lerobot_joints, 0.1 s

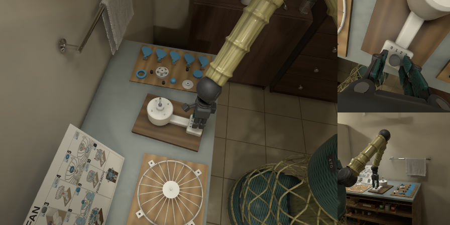R joints 136 23 23 120 -59 -38 53, 632 -167 87, 0 1 -100, 5 -100 -1, 40. Torso joints 609. Base. Camera 721 311 939, 5 -50 -86, -99 -16 4
{"j1.pos": 136.2, "j2.pos": 22.5, "j3.pos": 23.4, "j4.pos": 119.9, "j5.pos": -58.8, "j6.pos": -37.6, "j7.pos": 52.6, "grip.pos": 35, "t1.pos": 609.5, "forward.pos": 0.0, "left.pos": 0.0, "turn_left.pos": 0.0}

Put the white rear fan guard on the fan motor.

{"j1.pos": 137.5, "j2.pos": 23.3, "j3.pos": 27.4, "j4.pos": 119.6, "j5.pos": -57.5, "j6.pos": -41.9, "j7.pos": 46.0, "grip.pos": 35, "t1.pos": 609.1, "forward.pos": -0.1, "left.pos": 0.0, "turn_left.pos": 0.0}
